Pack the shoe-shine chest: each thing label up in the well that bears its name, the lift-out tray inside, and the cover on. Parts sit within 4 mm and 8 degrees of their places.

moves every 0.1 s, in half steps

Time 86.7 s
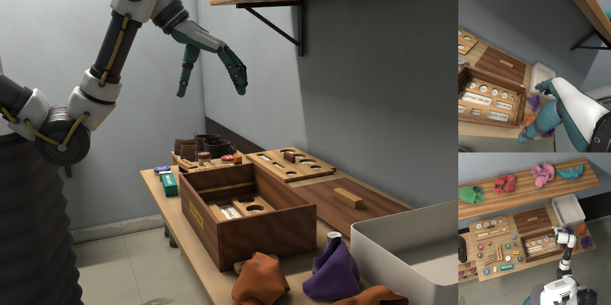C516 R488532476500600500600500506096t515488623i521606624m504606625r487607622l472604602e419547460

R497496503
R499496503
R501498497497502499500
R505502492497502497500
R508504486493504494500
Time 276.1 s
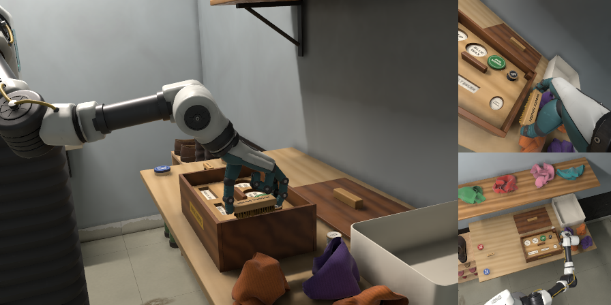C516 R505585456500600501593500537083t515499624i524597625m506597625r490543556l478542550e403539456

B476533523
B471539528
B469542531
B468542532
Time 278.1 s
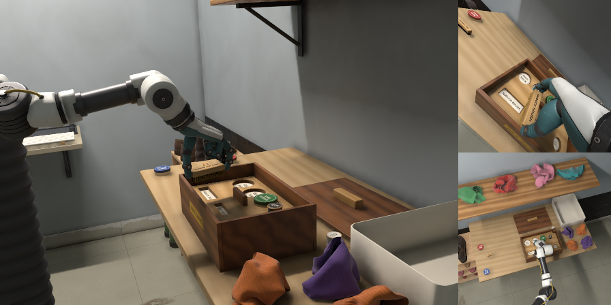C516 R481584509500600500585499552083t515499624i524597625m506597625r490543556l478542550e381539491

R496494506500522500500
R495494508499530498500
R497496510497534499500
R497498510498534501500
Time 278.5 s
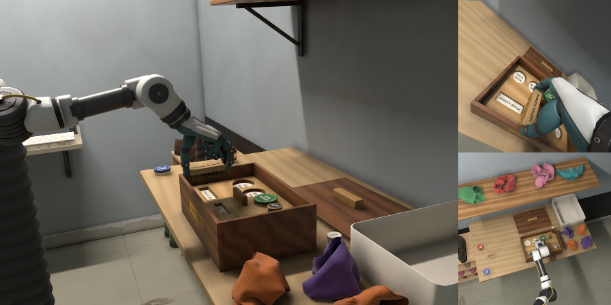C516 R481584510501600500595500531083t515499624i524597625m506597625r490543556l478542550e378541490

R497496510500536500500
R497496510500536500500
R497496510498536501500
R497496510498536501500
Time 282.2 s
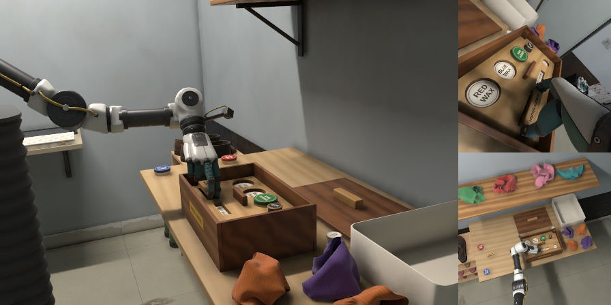C516 R480600519496600499532501405083t515499624i524597625m506597625r490543556l478542550e393549540

hold
R496496501
Rt500513500i500493501m500493500
Rt500504500i500498500m500498500
Rt500499500i500501500m500501500
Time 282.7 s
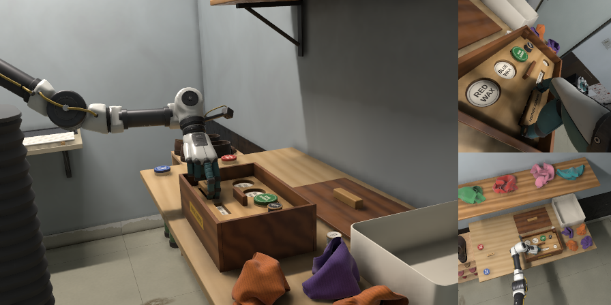C516 R480600519496600499532501405084t515498624i524597625m506597625r490543556l478542550e393549540

Rt500497500i500503500m500503500
Rt500495500i500503500m500505500
Rt500493500i500503501m500507500r500498504l500498504
Rt500495500i500503500m500502500r500499504l500499503
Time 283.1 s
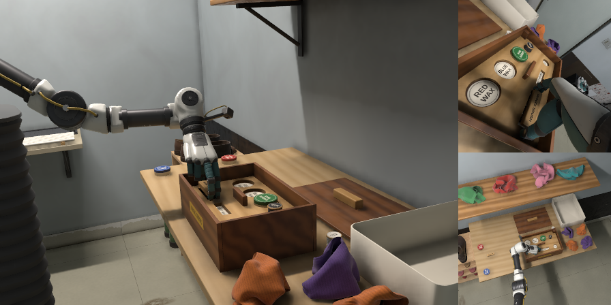C516 R480600519496600499532501405094t515493624i524601625m506603625r490542556l478541551e393549540

Rt500499500i500501500r500498507l501498506
Rl501499503
R497492499r500500504l500500502
R497488499r500500502l500500502
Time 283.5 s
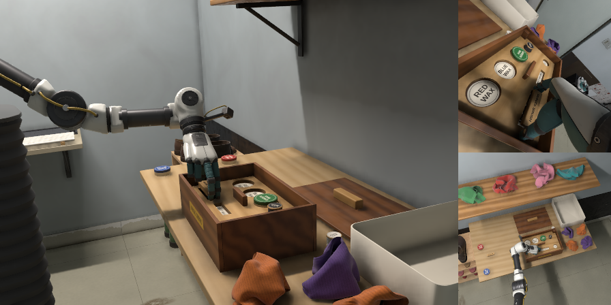C516 R480599519496600499532501405096t515492624i524602625m506602625r490541563l478540556e393549540

R497478499r500500502
R496468500
R496454501r500500502l501500502
R497444503
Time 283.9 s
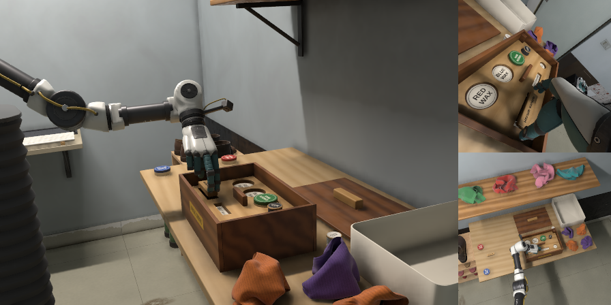C516 R480593519496600499532501405096t515492624i524602625m506602625r490541565l478539558e393549539

R496440512500496500500
R495444527498488501500
R494460547497478499500
R493478562497470497500
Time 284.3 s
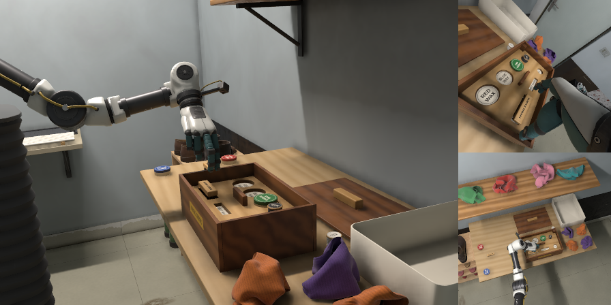C516 R480583525497600498541500409096t515492624i524602625m506602625r490541566l479539559e392549540

R492492571497466497500
R493496573497466497500
R493496573499466496500
R493496573499464496500
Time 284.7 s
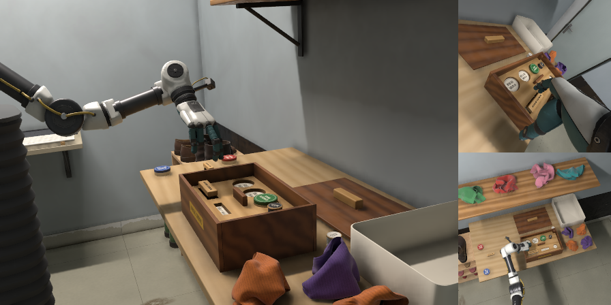C516 R479582541500600495563496422096t515492624i524602625m506602625r490541566l479539559e387555545

R493498573499464496500
R493498573499466496500
R492496576499464496500
R492496576499464496500
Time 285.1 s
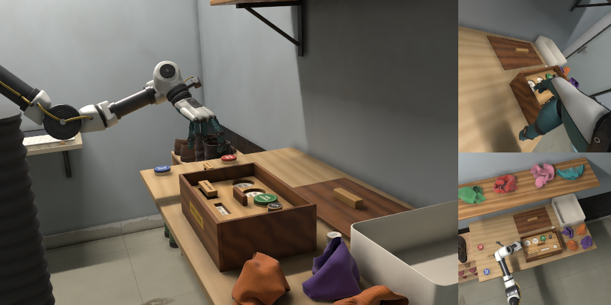C516 R479582557504600494581493442096t515492624i524602625m506602625r490541566l479539559e382559552

R493498573499466496500
R493496573499466496500
R492496571500466496500
R493496573500464496500
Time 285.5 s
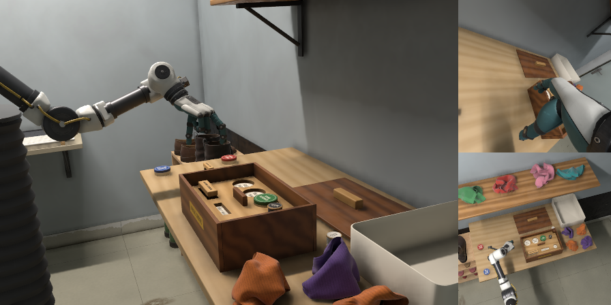C516 R478582573508600495593491466096t515492624i524602625m506602625r490541566l479539559e378560559

R493498573500464496500
R493496573500464496500
R491498574502464495500
R492498571502466495500
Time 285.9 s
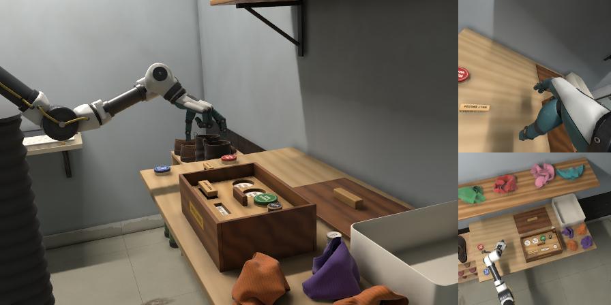C516 R477582589512599497599488492096t515492624i524602625m506602625r490541566l479539559e375561564

R493500573502464495500
R493500573502464495500
R492502571501466497500
R494504564501470497500
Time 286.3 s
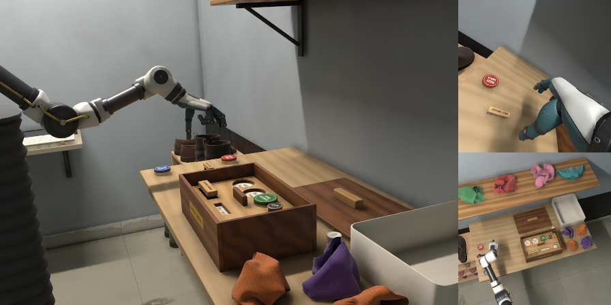C516 R476583605515599502597485518096t515492624i524602625m506602625r490541566l479539559e374559570

R494510553503474497500
R493514539503480497500
R495508521
hold
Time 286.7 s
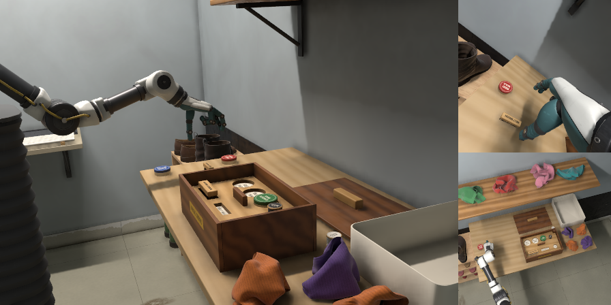C516 R476586614516599505593483532096t515492624i524602625m506602625r490541566l479539559e374559572

R498496501500500500500
hold
Rt500507500i500492500m500493500
R497504499500498500500t500514500i500486500m500487500
R497514499t500513500i500487500m500487500
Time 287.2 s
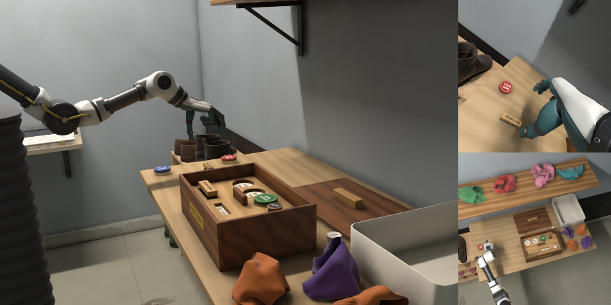C516 R476587614516599505593483533082t515498624i524594625m506596625r490541566l479539559e374558572

R497520499t500513500i500487500m500488500
R496518501t500514500i500487500m500488500
R496518501t500514500i500487500m500488500
R496518501t500511500i500488500m500488500
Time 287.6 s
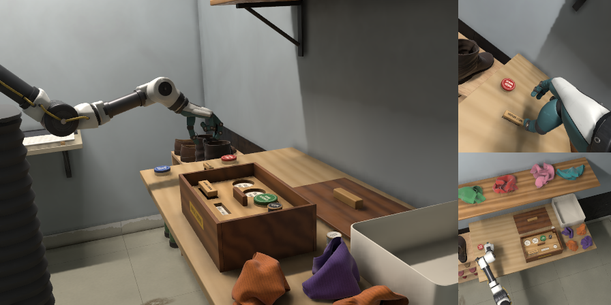C516 R476591614516599506593483533053t515513624i524580625m506582625r490541566l479539559e373559571

R497518499t500509500i500495500m500489500
R497518499t500502500i500495500m500495500
R498518501t500502500m500496500
R496518501i500499500m500499500
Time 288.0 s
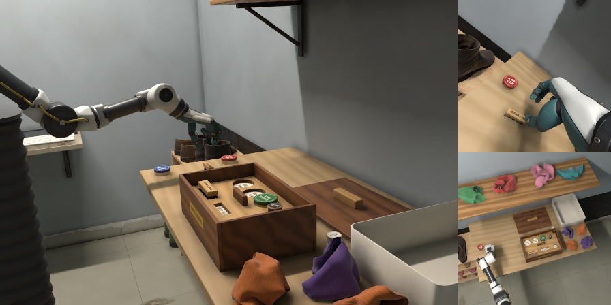C516 R476596614516599505593483533034t515522624i524570625m506571625r490541566l479539559e373560571

R496516501t501506499i500498499m500497499r500500498l500500499
R496518501t500502500i500499500m500499500r500499500l500499500
R498518501t501506499i499496500m500497499r500500498l500500499
R497518499t500501500i500501500m500500501r500500501l500500501
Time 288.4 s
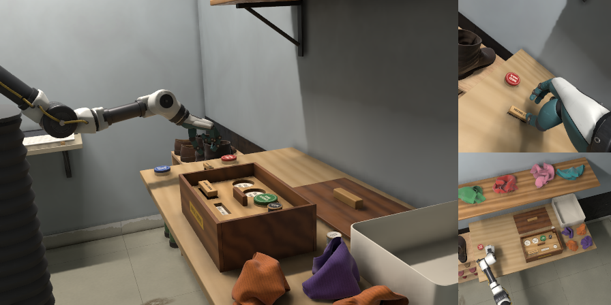C516 R476601614516599505593483533028t515526624i524569625m506569625r490540566l479539559e372560571

R497518499t500499500i500501500
R496518501m500502501
R496518501m500501500
R498518501
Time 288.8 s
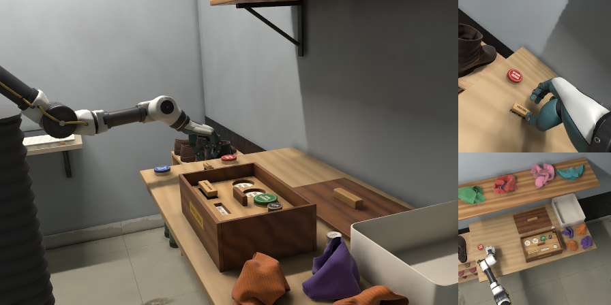C516 R476606614516599506593483533029t515525624i524569625m506569626r490541566l478539560e372560571

R498518501
R498516501
R496518500
R497518499
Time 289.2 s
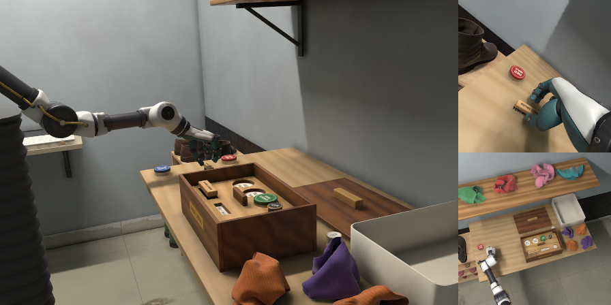C516 R476610614516599505593483533030t515525624i524569625m506569625r490541566l478539560e373560571

R498518501
R498516501
R496508501
hold
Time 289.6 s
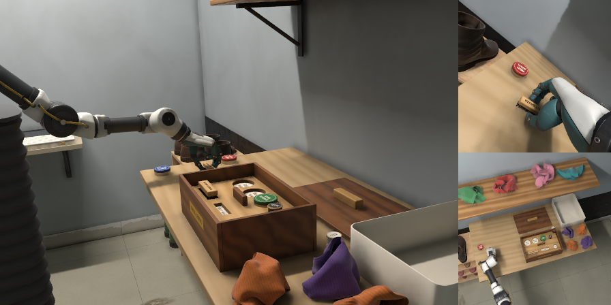C516 R476615614516599506593483533030t515525624i524569625m506569625r490541566l478539560e373560571

hold
hold
Rt500504500i500496500m500495500
hold
Rm500495500
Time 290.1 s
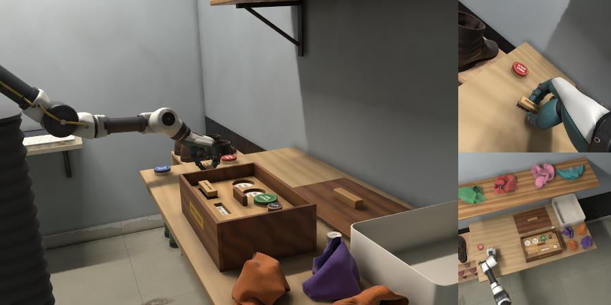C516 R475615614516599506593483533023t515528624i524566625m506565625r490541566l478539560e373560571

Rt500503501i500496501m500495500
Rm500495500
Rt500503500i500495500m500495500
Rt500505500i500493500m500495500
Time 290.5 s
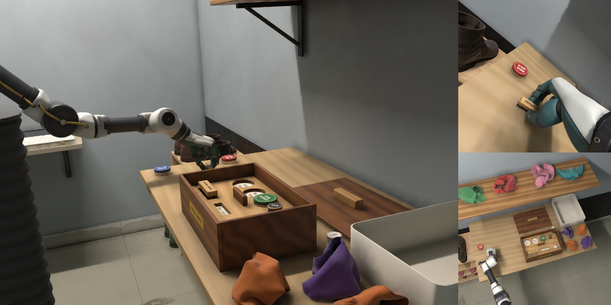C516 R475615614516599506593483533016t515530625i524562626m506561626r490541566l478539560e373560571

Rt500501500i500493500m500500499
Rt500502499i500498499m500498499
Rt500508497i499497498m500496498r500500499l501500499
Rt501515496i499496498m500494498r500500497l501500497
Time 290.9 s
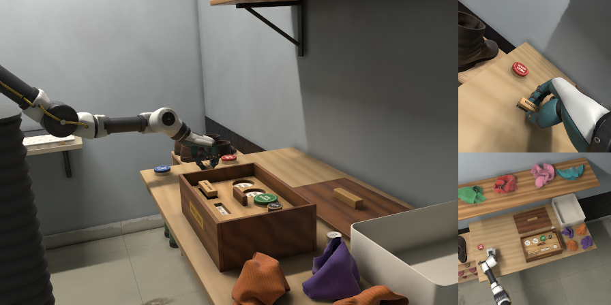C516 R475615614516599506593483533015t515530624i524560626m506560625r490541566l479539559e373560571

Rt502517495i499494498m500493497
R497486499r500500497
R497472499i498492497m499492497r500500497l501500498
R499452496l501500498
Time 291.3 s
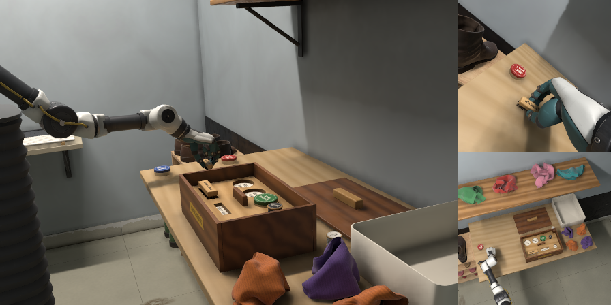C516 R476611613516599506593483533013t516532624i524560625m507559625r490540562l479539556e373560570

R499436492r500500497l500500498
R500422478r500500497l500500498
R501412463
R504416443t501515496r500501497l500501498
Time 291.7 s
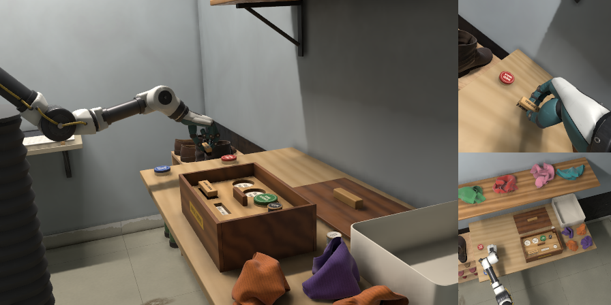C516 R476597609516598506593483533013t516531624i523560625m506559625r490540559l479539554e372562567

R506430425
R509444409
R509462405t501515495r500501498l500501499
R510476400
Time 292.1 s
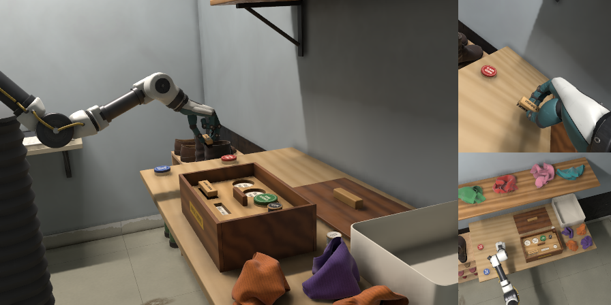C516 R478585587516599506593483533013t515531625i523560625m506559625r490542557l478541552e376564554

R511486398
R510492396i499493498r499502499l500501499
R508494397
R508496397
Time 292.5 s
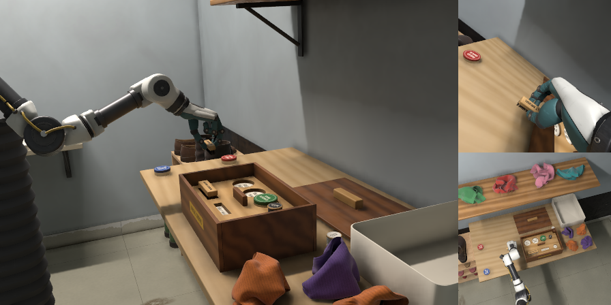C516 R481584564516599506593483533013t516531624i523560626m506559625r490543556l478542551e378564533

R510496396
R509496394
R510496396
R510496396
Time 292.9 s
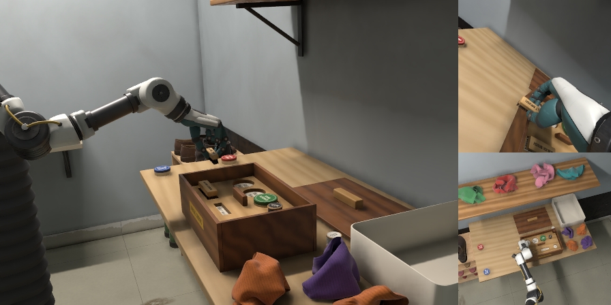C516 R483584544516599506593483533013t516531624i523560626m506559625r489543556l478542551e378558512

R509496394
R508496395
R508498397500502500500
R511500398
